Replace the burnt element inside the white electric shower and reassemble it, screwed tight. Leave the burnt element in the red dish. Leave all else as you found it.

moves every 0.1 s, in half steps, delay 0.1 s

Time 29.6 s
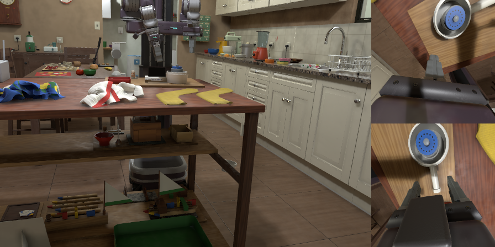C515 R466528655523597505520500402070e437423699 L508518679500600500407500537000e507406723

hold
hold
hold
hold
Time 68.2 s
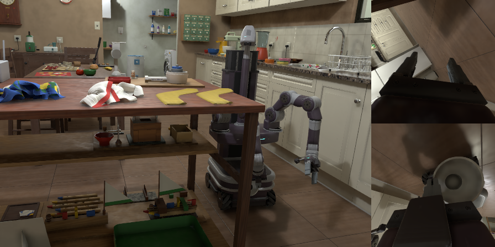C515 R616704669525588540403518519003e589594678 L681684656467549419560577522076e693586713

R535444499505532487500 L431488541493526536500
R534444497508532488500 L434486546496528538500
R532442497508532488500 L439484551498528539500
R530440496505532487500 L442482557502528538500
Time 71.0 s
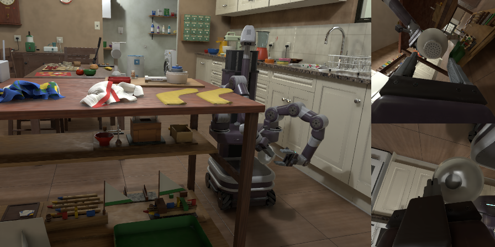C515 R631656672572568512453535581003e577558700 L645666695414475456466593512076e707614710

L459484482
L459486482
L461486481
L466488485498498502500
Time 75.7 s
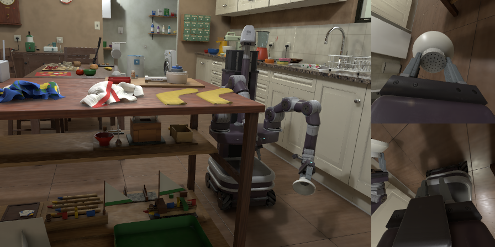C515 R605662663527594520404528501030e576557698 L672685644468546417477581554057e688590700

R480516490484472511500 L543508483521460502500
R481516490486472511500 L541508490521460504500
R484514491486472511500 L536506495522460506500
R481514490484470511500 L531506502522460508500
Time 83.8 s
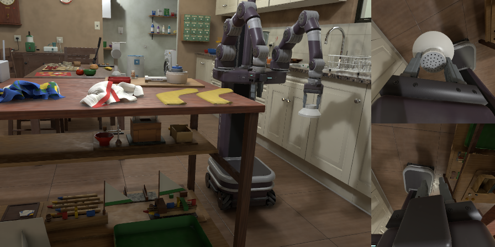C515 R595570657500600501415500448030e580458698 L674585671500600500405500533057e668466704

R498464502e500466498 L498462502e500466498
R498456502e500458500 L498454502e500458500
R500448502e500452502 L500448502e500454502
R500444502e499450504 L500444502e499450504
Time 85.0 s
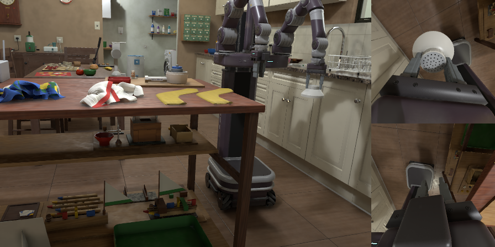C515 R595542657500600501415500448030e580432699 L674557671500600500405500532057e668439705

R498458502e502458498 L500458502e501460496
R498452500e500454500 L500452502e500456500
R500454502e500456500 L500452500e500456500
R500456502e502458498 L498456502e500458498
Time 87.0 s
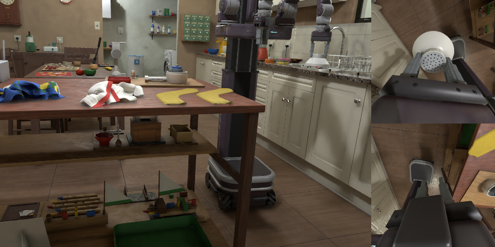C515 R595502657500600501415500448030e580391698 L675517671500600500405500533057e668398704

B496498500
B488493500
B477486500
B467480500
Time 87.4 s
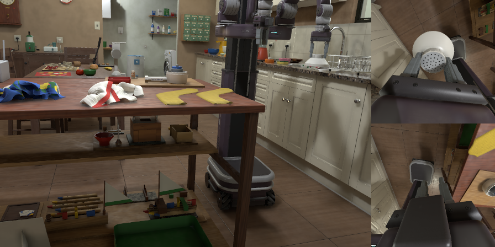C515 R595502658499600501415500448030e579390700 L674517672499600500405499533057e666398706

R490494510498500498500 B458475500
B451471500
B446467500
B443466500
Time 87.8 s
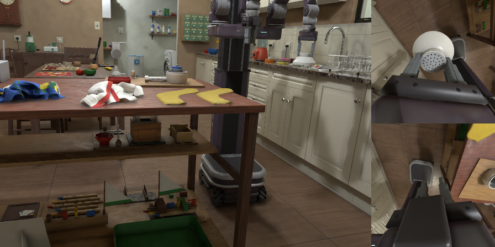C515 R581502673500600500415500448030e566390715 L660517687500600500405500533057e653397720

B442465500
B442466500
B446468501
B451471500
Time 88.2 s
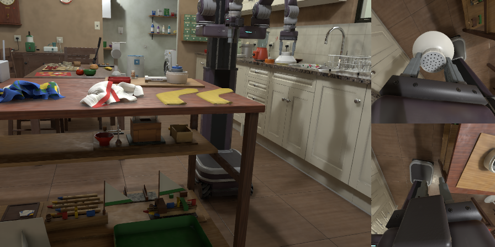C515 R562502694500600500415500448030e547390735 L641517708500600500405500532057e634398741

B458474500
B466480500
B476486500
B487492500
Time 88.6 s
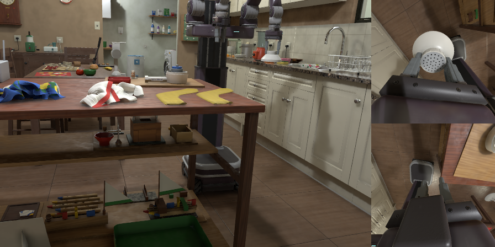C515 R547502710500600500415500448030e533391751 L626517724500600500405500532057e620398757

R505500497 B496495500
B501492500
B502483500
B503472500
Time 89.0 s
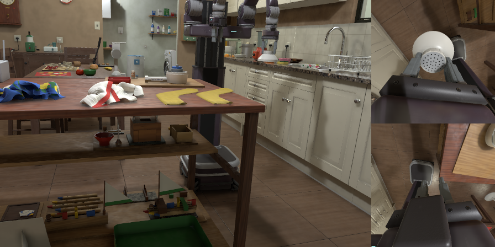C515 R544502712500600500415500448030e529391753 L623517726500600500405500532057e616398759

B503462500
B504453500
B504446500
B505440500
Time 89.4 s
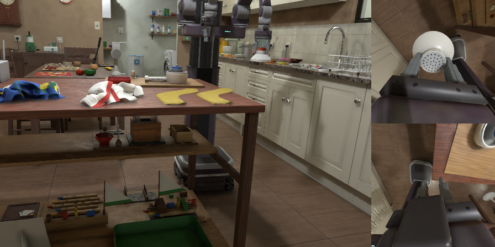C515 R530502708500600500415500448030e514390749 L609517722500600500405500532057e602398755

B506436500
B507431500
B507429500
B506429500
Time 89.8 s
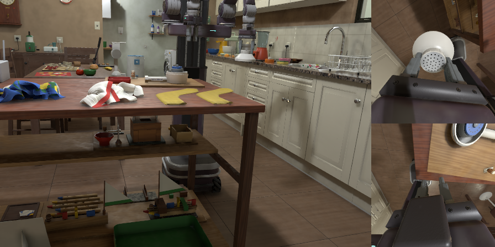C515 R505502700500600500415500448030e489390741 L584517714500600500405500532057e577398747

B506430500
B506433500
B506437500
B505442500
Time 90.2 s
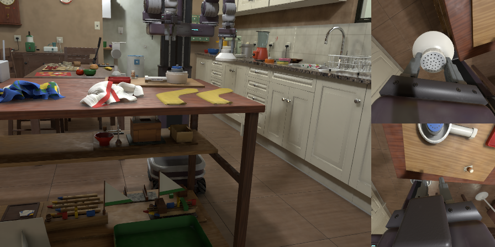C515 R475502691500600500415500448030e461390733 L554517706500600500405500532057e548398739

B505449500
B504456500
B503465500
B502475500
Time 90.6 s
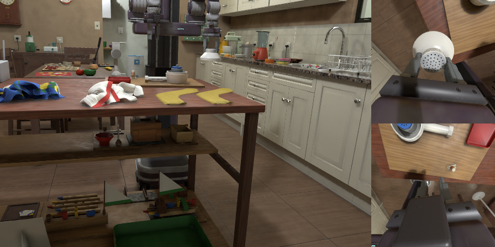C515 R454502685500600500415500448030e440390726 L533517699500600500405500532057e527398732

B501485500
hold
hold
hold
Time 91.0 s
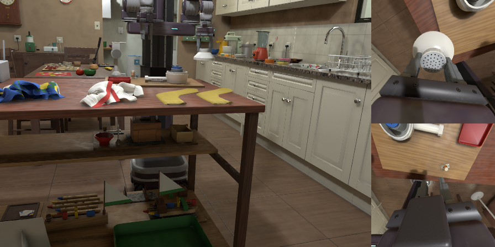C515 R447502683500600500415500448030e433390724 L526517697500600500405500532057e520398730

hold
hold
hold
hold
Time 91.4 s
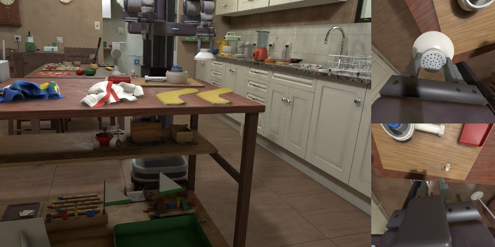C515 R448502683500600500415500448030e433390724 L527517697500600500405500532057e520398730

hold
hold
R528506486500478500540
R555514470500456500500
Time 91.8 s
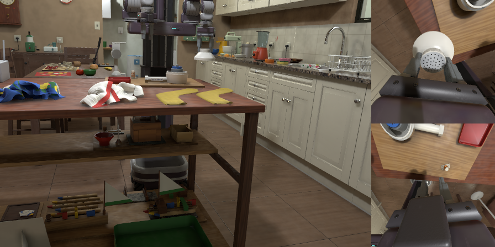C515 R448502683500600500415500448030e433390724 L527517697500600500405500532057e520398730

R577522458500438500500
R588526451500428498500
R592532450500422498500
R592538450498422498500
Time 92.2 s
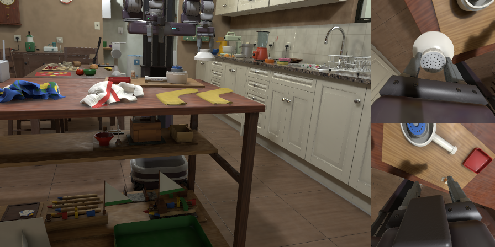C515 R462506675500600501442500418070e441399718 L527517697500600500405500532057e520398730

R588548453498422498500
R583554456498424498500
R568560464500434498500
R553560471499446496500
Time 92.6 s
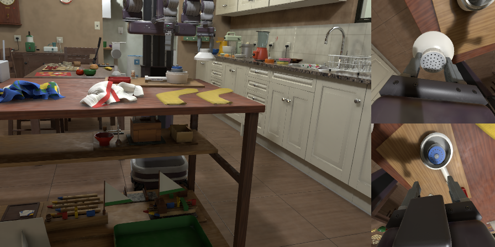C515 R481516664499600501494501400070e453415711 L527517697500600500405500532057e520398730

R537554480497468496500
R520542490
R507522496498498498500
R502508500
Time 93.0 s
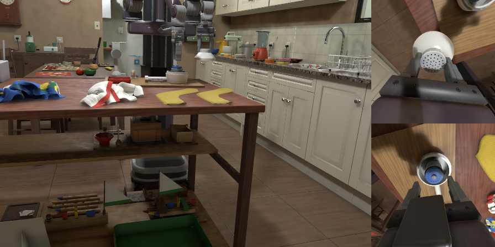C515 R489527660500600500520501402070e458430708 L527517697500600500405500532057e520398730

hold
hold
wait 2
R496498503
R495496503
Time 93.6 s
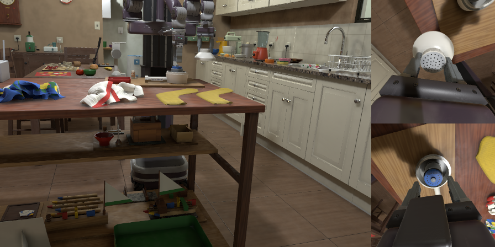C515 R490528659500600500520500402070e458431707 L527517697500600500405500532057e520398730

hold
hold
hold
R498518502
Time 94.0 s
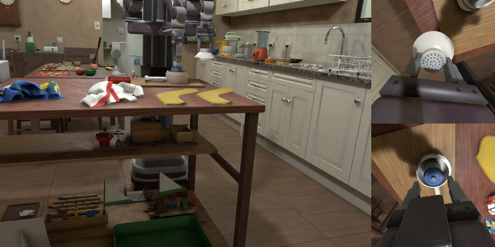C515 R489528659500600500520500402070e458431707 L527517697500600500405500532057e520398730

R500538502
R500552502
R498552502
R498544502
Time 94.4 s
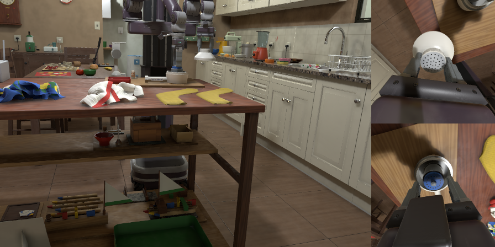C515 R490535659500600500520500402070e459437706 L527517697500600500405500532057e520398730

R498532502
R498518502
hold
hold
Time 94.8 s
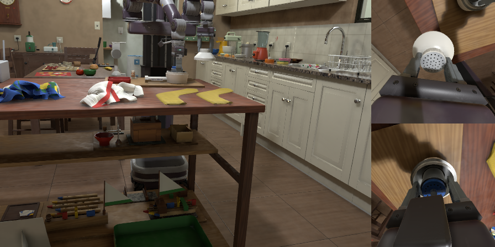C515 R490543659500600500520500402070e459443706 L527517697500600500405500532057e520398730

hold
R498496502500500500460
R498498502500500500460
R498498502500500500460
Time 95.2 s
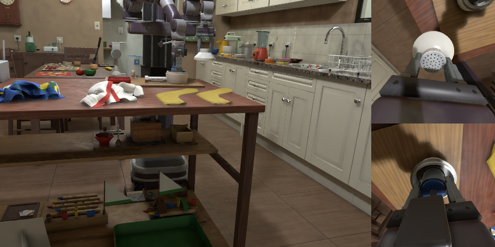C515 R490543659500600500520500402059e459443706 L527517697500600500405500532057e520398730

R496498503500500500490
R496482503500500500490
R498452502500500500490
R494424509
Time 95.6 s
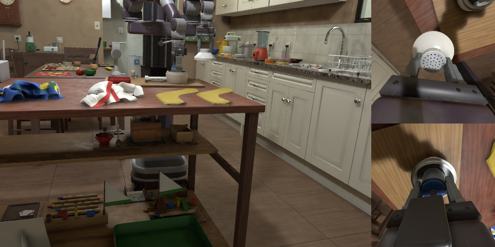C515 R490540659500600500520500402059e459442706 L527517697500600500405500532057e520398730

R484408522
R468420543
R449450568
R436484585
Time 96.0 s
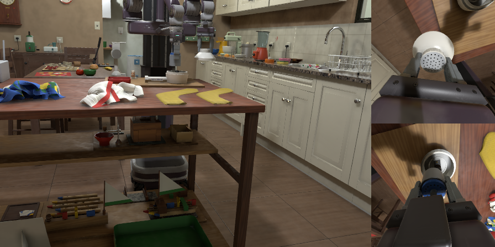C515 R485525665500600499520499402059e457424709 L527517697500600500405500532057e520398730

R433502591
R441526582
R452556565
R470576541
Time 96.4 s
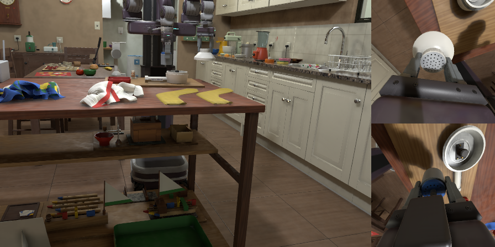C515 R473528682500600500520500402059e452412715 L527517697500600500405500532057e520398730

R486582519
R495572505
R498554502
R498534502
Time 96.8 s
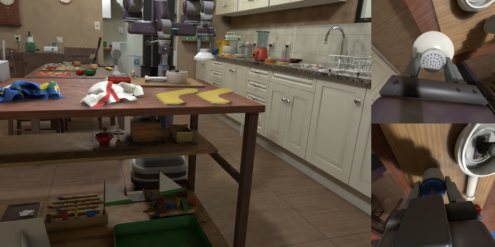C515 R470544685500600501520501402059e454423712 L527517697500600500405500532057e520398730

R499520504
R498510502
R498502500498500500500
hold
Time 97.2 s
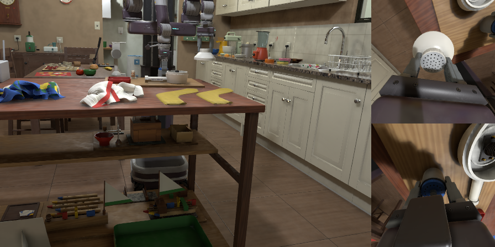C515 R470548686500600500520500402059e454427711 L527517697500600500405500532057e520398730

hold
R498498500500500500500
hold
hold
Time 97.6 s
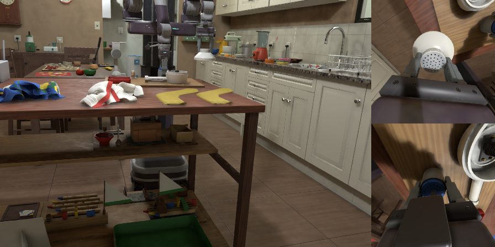C515 R470548686500600500520500402059e454427711 L527517697500600500405500532057e520398730

hold
R498498502500500500511
hold
hold
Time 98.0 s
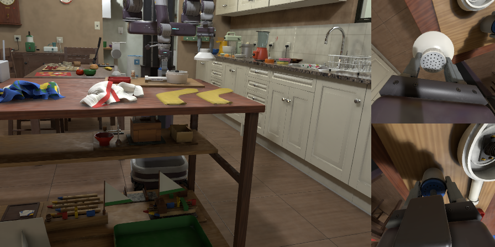C515 R470548686500600500520500402070e454427711 L527517697500600500405500532057e520398730

hold
hold
R500478502
R500452502
R505430493
